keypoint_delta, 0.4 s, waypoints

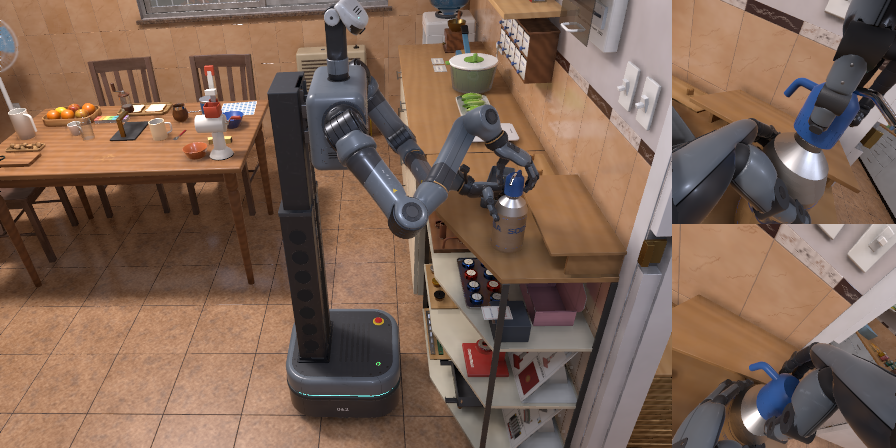R 466 810 1368, 1 100 1, 95 0 -32, 58, tips 16 10 124, 27 84 125, 6 84 125, -16 81 121. L 464 916 1375, 44 50 -75, -86 0 -51, 89, tips 17 6 123, 28 -100 124, 6 -99 125, -17 -96 121. Base. Camera 1036, -4 56 83, 100 6 0

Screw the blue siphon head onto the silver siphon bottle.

R495500504492504500523497490t501489500i501510500m500511500r499514500 L500500500513500507487500493t503458500i498528502m500510500r500506500 B500500500
